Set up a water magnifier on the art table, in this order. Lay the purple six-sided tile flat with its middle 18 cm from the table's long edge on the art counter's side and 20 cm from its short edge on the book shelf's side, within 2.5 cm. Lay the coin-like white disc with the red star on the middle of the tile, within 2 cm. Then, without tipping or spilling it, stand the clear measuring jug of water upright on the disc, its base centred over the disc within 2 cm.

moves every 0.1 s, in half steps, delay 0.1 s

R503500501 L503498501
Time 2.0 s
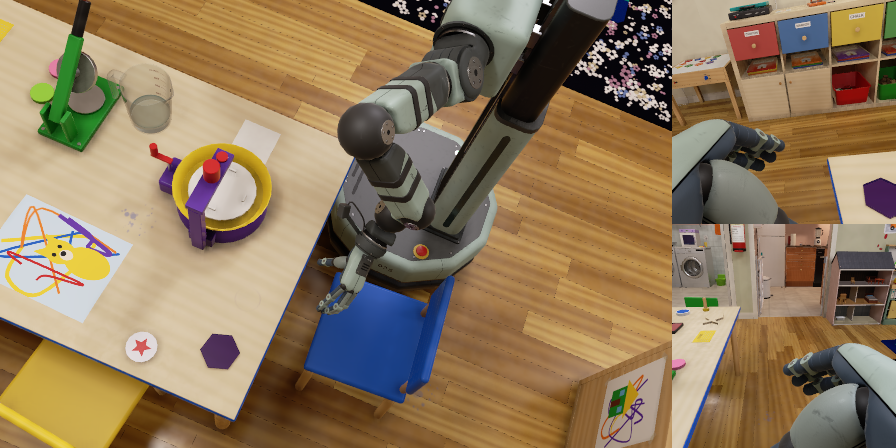C564 R521807555439565455434490575081t513490603i518589604m503590605r489590602e575715583 L537818366437577495498505600080t513510603i518411604m503411605r489410602e543727399

Lm500501500
Li498500500m500516499r500509501
Li496500500m500537488r500536496
Li496500500m501547468r502554473
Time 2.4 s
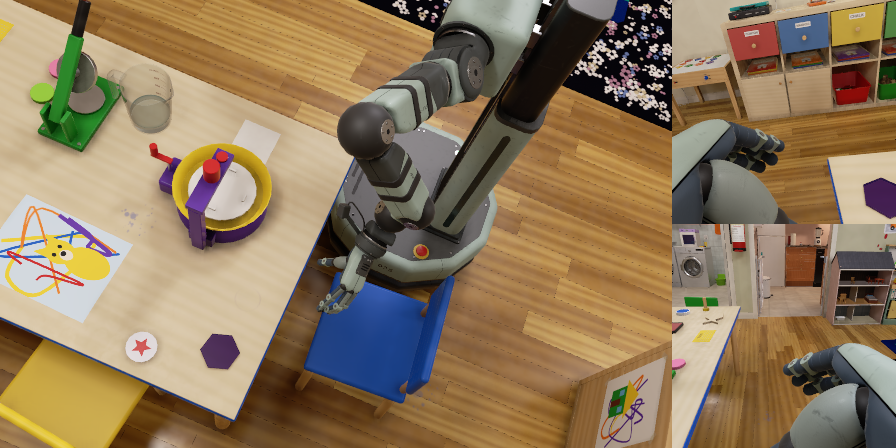C564 R521807555439565455434490575081t513490603i518589604m503590605r489590602e575715583 L537818366437577495498505600080t513510603i517411604m503420605r489416603e543727399

Li497500500m502535463r502544457
Lr502521462
Lm501504488
Lm500502494
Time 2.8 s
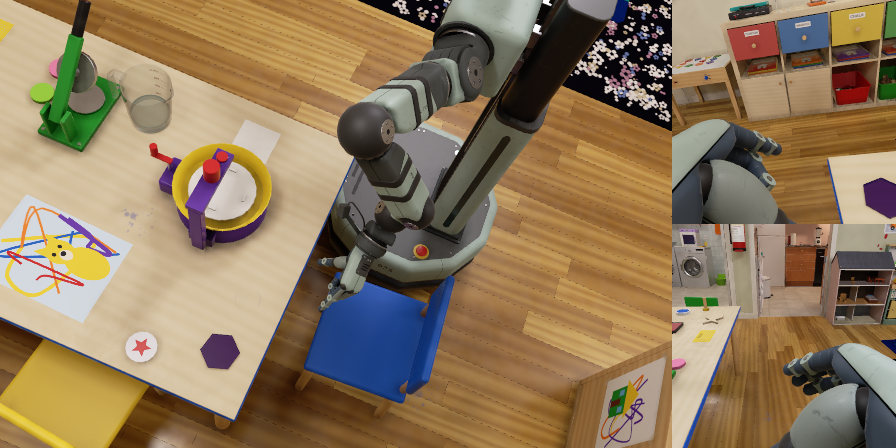C564 R521807555439565455434490575081t513490603i518589604m503590605r489590602e575715583 L537818366437577495498505600060t513510603i513411604m505463568r491467562e543727399

Lm500500496r500499496
L490496498501502497500m500500497
L471492493501502493500r500499497
L444484484500502487500e443458598
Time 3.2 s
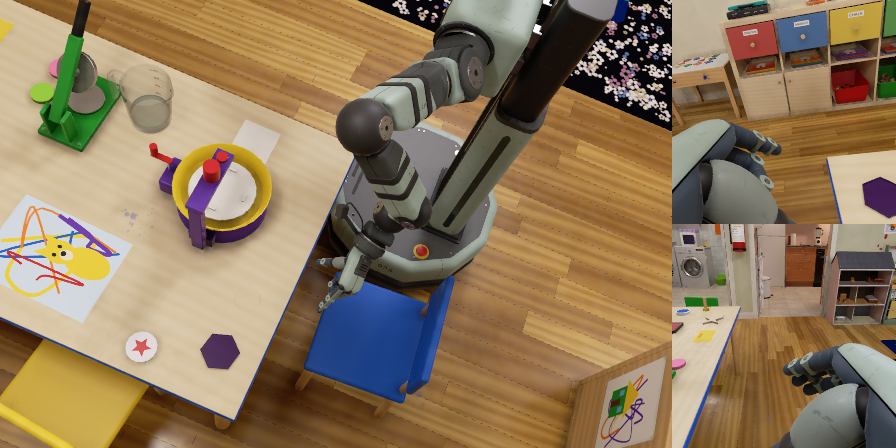C564 R521807555439565455434490575081t513490603i518589604m503590605r489590602e575715583 L535818365438578496499505600060t513511603i513411604m505463563r491466556e542726401

L422476476501504481500e439462616
L405472469501504477500e452472606
R503498501 L397470464500502475500
L399470463500502475500
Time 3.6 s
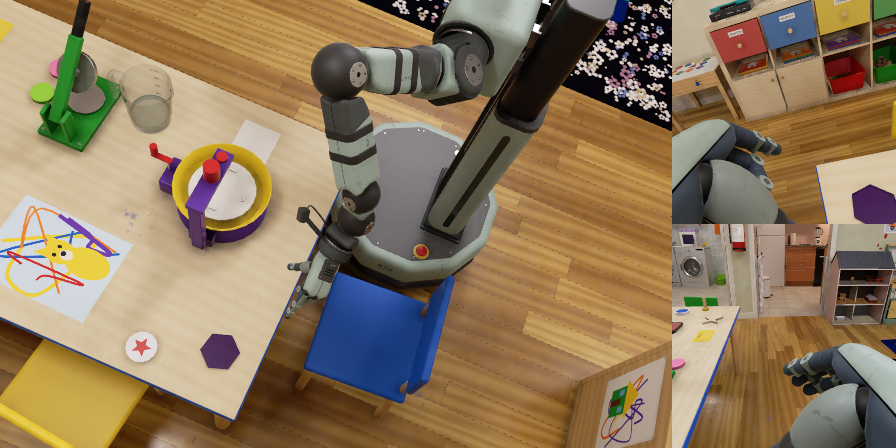C564 R521807555439565455434490575081t513490603i518589604m503590605r489590602e575715583 L519814360449586498503504600060t513511603i513411604m505463562r491466555e531719421

L403472465500502475500
L419476475500502479500
L443482482500502487500
L470490491501502493500
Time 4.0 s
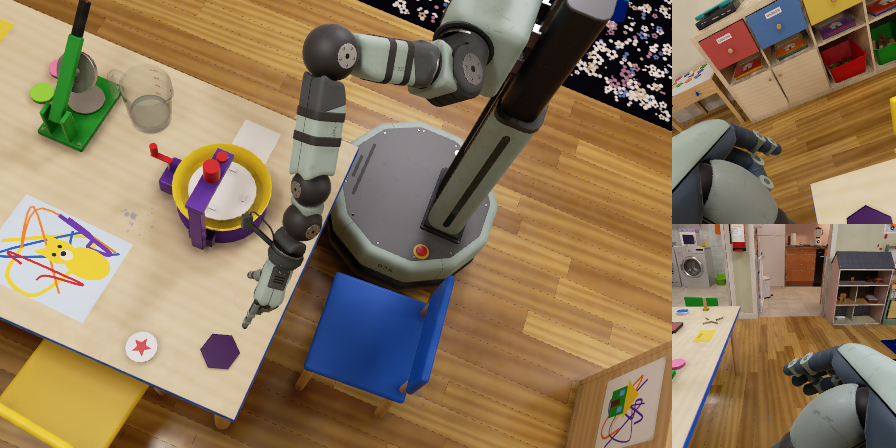C564 R521807555439565455434490575081t513490603i518589604m503590605r489590602e575715583 L500809353463593499505503600060t513511603i513411604m505463562r491466555e528719430

hold
L503498501499500498500
hold
L503498501
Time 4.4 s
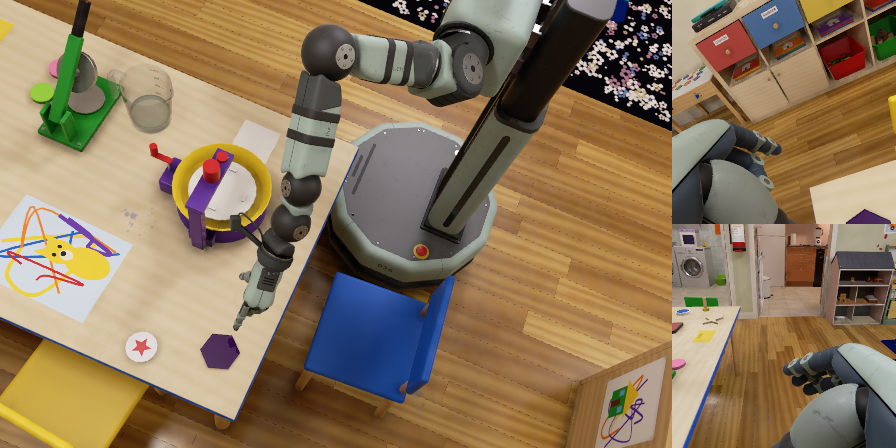C564 R521807555439565455434490575081t513490603i518589604m503590605r489590602e575715583 L498809352466594499505503600060t513511603i513411604m505463562r491466555e527719430

R501502502 L503500501
R503510501e500512500 L503508501e498514501
R503520501e500522500 L503520501e498526501
R503532501e500534500 L503530501e498536501
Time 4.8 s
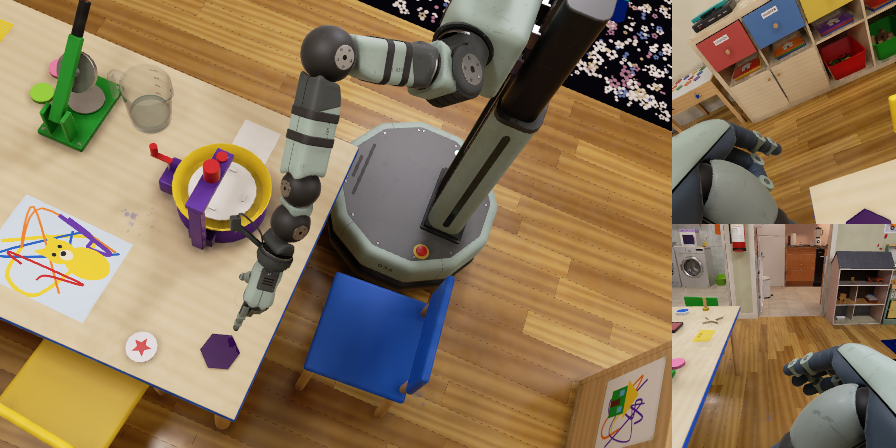C564 R521809555439565455434490575081t513490603i518589604m503590605r489590602e575716583 L498810352466594499505503600060t513511603i513411604m505463562r491466555e527720430

R501540502e497542499 L502538499e497542499
R504552503e493552499 L503550501e496550497
R504550503e493552499 L503550501e496550497
R503544501e497546499 L503542501e499544498
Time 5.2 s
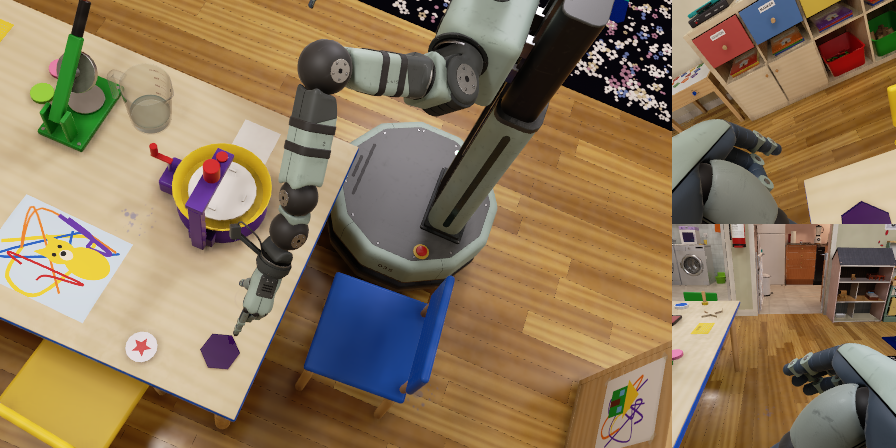C564 R521818555439565455434490575081t513490603i518589604m503590605r489590602e575725583 L498820352466594499505503600060t513511603i513411604m505463562r491466555e527729430

R503538501e500542500 L501538502e500542500
R503538501e503540501 L503536501e501542502
R501542502e500546500 L501542502e498546501
R501542502e500544500 L501540502e498546501
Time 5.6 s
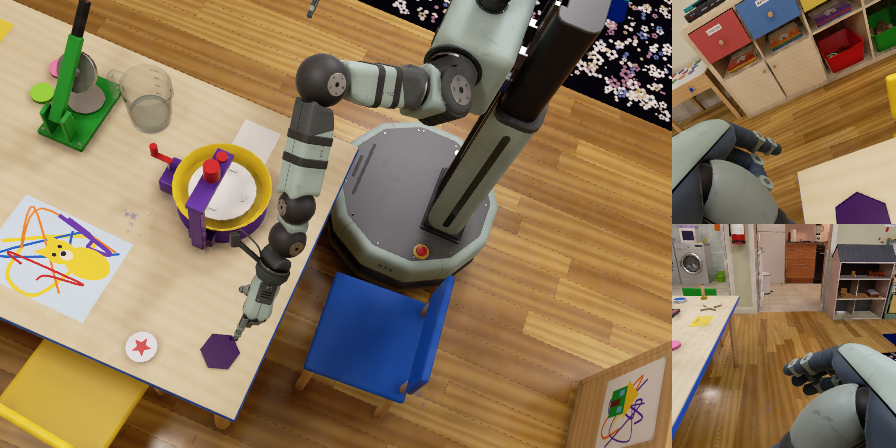C564 R521827555439565455434490575081t513490603i518589604m503590605r489590602e574734582 L498828352466594499505503600060t513511603i513411604m505463562r491466555e527738430

R503542501e498544501 L503542501e498546501
R503540501e500542500 L503538501e500542500
R503542501e500544500 L503540501e500544500
R503542501e501544502 L503540501e500544500
